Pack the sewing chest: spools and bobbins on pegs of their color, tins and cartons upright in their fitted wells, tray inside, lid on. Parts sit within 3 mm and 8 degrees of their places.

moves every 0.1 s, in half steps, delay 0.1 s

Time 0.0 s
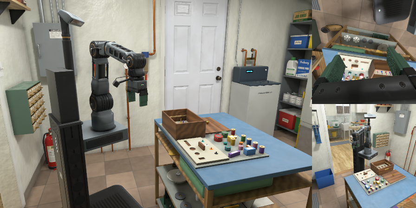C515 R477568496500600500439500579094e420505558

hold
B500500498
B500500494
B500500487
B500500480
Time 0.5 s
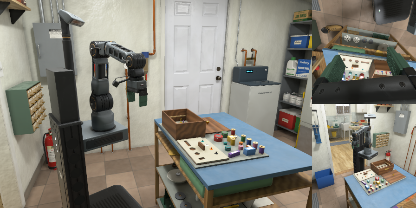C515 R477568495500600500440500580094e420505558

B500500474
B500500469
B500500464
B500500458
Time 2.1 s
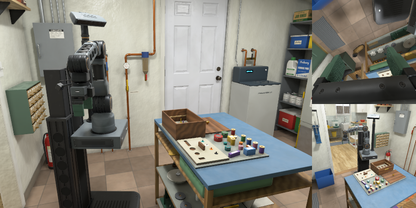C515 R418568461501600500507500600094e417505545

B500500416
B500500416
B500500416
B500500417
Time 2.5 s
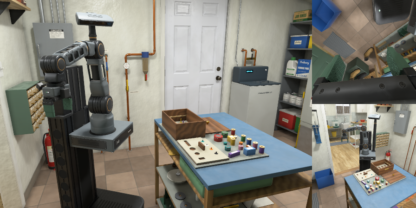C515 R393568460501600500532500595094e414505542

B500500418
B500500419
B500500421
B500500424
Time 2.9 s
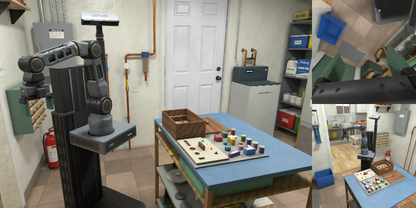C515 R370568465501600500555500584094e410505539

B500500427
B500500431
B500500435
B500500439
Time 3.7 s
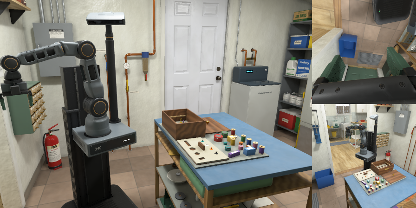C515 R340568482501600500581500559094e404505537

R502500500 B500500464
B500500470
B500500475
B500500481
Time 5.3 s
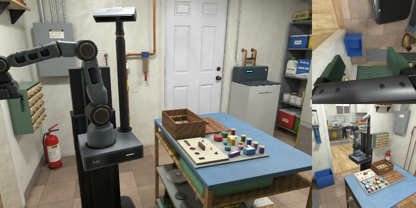C515 R345568460500600500590500543094e416505505

B536500494
B524500495
hold
B502500504
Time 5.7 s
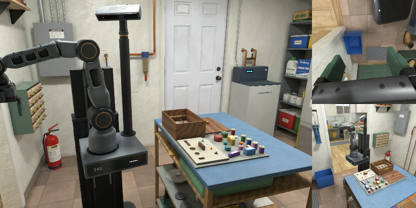C515 R350568448500600500591500541094e423505490

B501500511
B503500519
B505500526
B507500533
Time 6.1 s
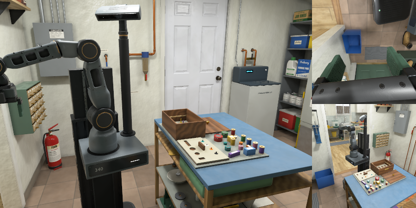C515 R352568445500600500589500545094e424505489

R502500499 B508500539
B509500545
B511500551
B512501557
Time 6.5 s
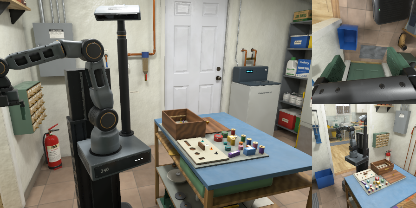C515 R363568433501600500583500556094e428505486

B513501563
B514501566
B515501570
B516501574
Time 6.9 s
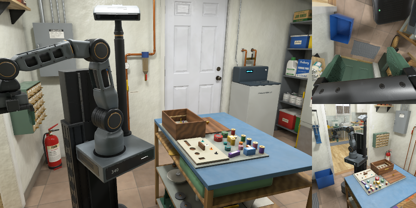C515 R385568415501600500569500573094e437505481

B517501577
B517501579
B517501581
B517501582
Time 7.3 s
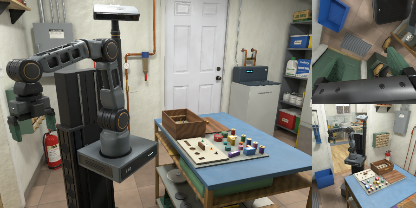C515 R412568401501600500549500587094e447505478

B517502583
R502500499 B518502583
B518502581
B517501578
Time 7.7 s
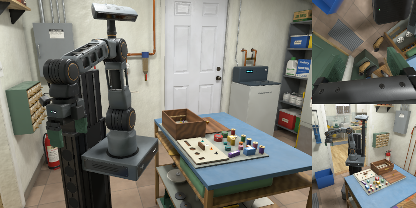C515 R444568395501600500525500597094e458505478

B516501576
R498498501 B515501574
B515501572
B515501567
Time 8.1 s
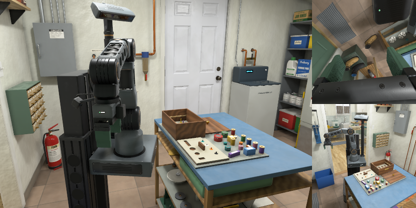C515 R469568395500600500505500600094e465505479

B513501562
B512501557
B511501552
B510501545
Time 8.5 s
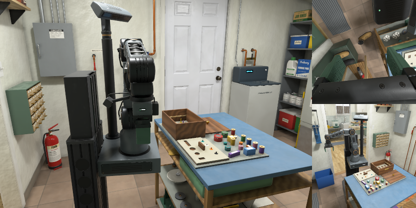C515 R493568401500600500486500599094e473505483

B508501539
R498500500 B507501532
B506501526
B504501518
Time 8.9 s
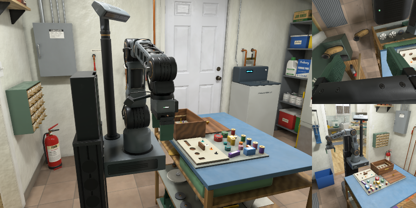C515 R506568406500600500475500597094e478505485

B502501511
R498500500
hold
hold
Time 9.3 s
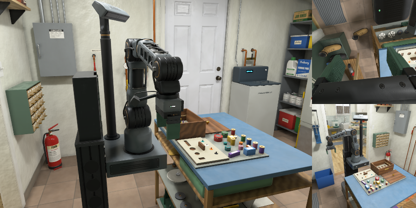C515 R509568408500600500472500596094e479505486

R516506518500504500460 B500500500
R533512541500508498460
R550520559501512496460
R560528570501514496500
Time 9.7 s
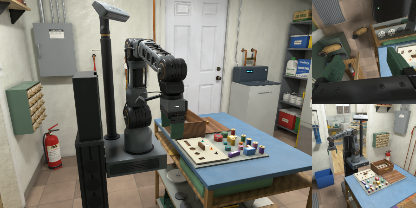C515 R514570414501600500477500597094e479505489

R564532575501516496460
R564532577501516494460
R564532575501516494500
R564532575501516494500
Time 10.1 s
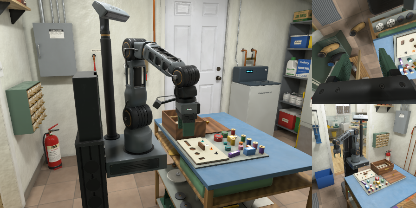C515 R529577430504600500489500599058e476505495

R566532575501516494500
R564532575501516496500
R564532575501516496500
R566532575499518494500
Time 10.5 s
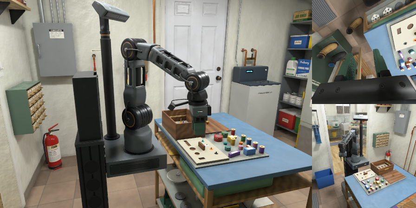C515 R543584447507600500501500600041e475505495

R566532575499518494500
R564532575501516494500
R564532575501516494500
R566532575501516494500
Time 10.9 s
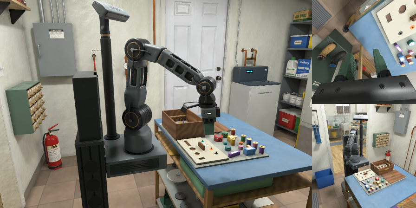C515 R557591464510599498514500599041e480505493

R566532575501516494500
R566532575499516494500
R566532575499516496500
R566532575499516496500
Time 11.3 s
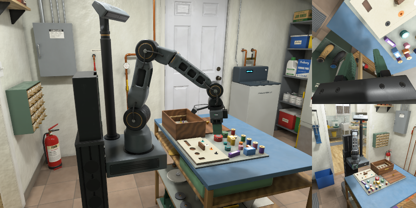C515 R574599482513599496528501596041e494507493

R567532573499516494500
R566532575499516494500
R566532575499516496500
R566532575499516496500
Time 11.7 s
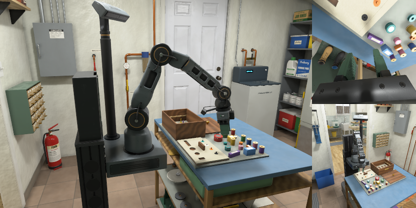C515 R586606497515599493539501592041e505510496

R566532575499518494500
R567532573499518494500
R569532574499516496500
R568534576499516496500
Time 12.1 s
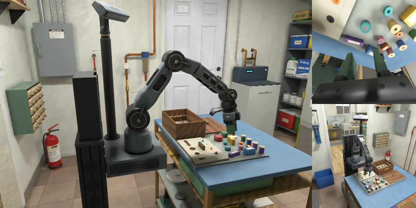C515 R603614515517598489552500585041e523521505

R566534575499516496500
R564532575499516496500
R567532573497516495500
R565532571497516495500
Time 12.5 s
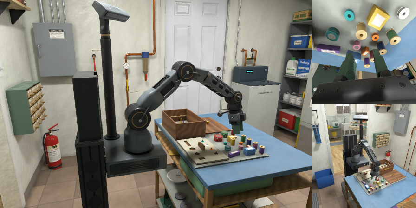C515 R617621532518597485563500578041e535536514

R554530560499514496500
R542524547499510496500
R528518529499506498500
R515516514
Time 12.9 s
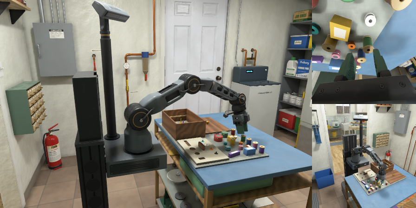C515 R626626542518597482569500573041e541548520

R505510503
R502506500
hold
hold
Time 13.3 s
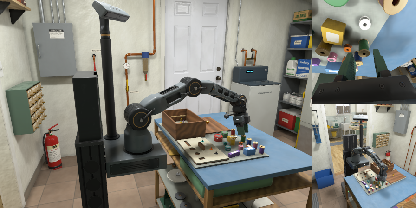C515 R627628543519597482569500572041e543552521

hold
R497506503
R494514507502500500500
R495520505
R498520501
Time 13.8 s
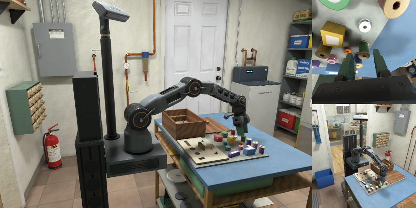C515 R626630544518597483569500573041e543553522

R500520500
R500518500
R500514500
R500508500
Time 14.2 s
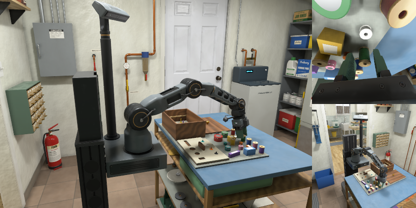C515 R626634544518597483569500572041e544554522

hold
hold
R500500500500500500460
hold
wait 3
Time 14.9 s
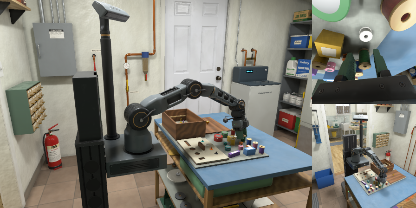C515 R626635544518597483569500572041e544555522

hold
hold
hold
R500496500
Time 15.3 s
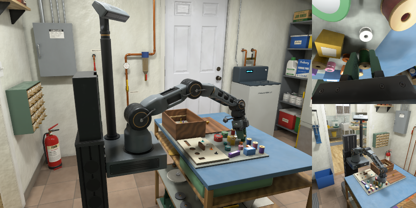C515 R626635544518597483569500572025e544555522

R500474500
R498448500
R483434504500504500500
R465434508500510500500
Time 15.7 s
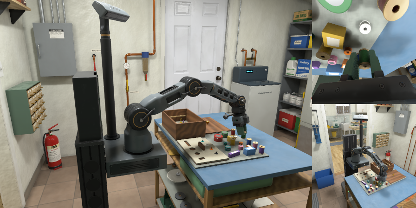C515 R625627544519597483569499572025e543552522

R439442516500514500500
R416452523500518502500
R405458527500522502500
R403464526500522502500
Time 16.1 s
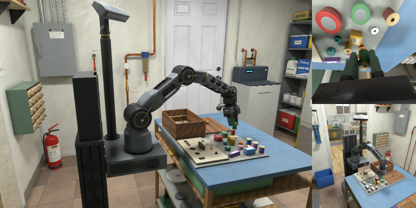C515 R610615549516597481577499563025e533537522

R401468526500522502500
R401470528500522500500
R401468528500520500500
R401468526500520502500
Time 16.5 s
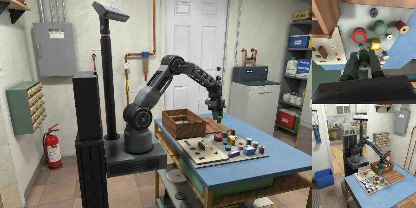C515 R589608555513597478587499550025e520524523

R401474526500522502500
R401480528500522502500
R405492527500520502500
R418510524500518502500
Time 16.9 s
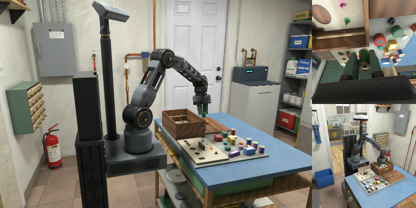C515 R567602561509597476593500536025e507516522

R444540518500512502500
R471564510500506502500
R491570504
R498564501
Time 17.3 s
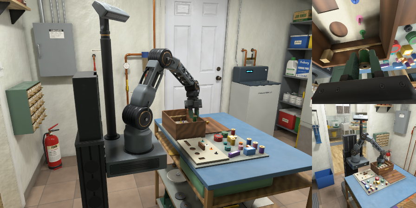C515 R557612564506597475596501528025e504516524

R500546500
R500526500
R500512500
R500504500
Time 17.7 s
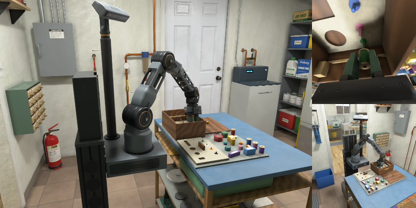C515 R556621564506597475596501528025e508519528

hold
hold
R500504500502500499500
R500508500
R500510500
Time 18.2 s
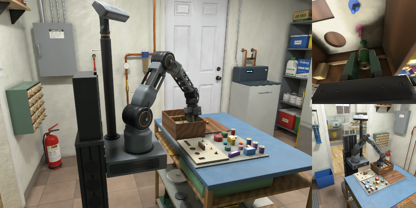C515 R556622564507597476596500528025e508520528

R500510500
R500508500
hold
hold
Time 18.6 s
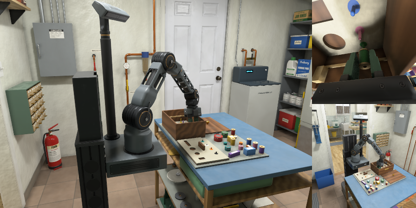C515 R556624564507597476596500528025e508520529

hold
R500508500
R498520500
R498526500
R500524500
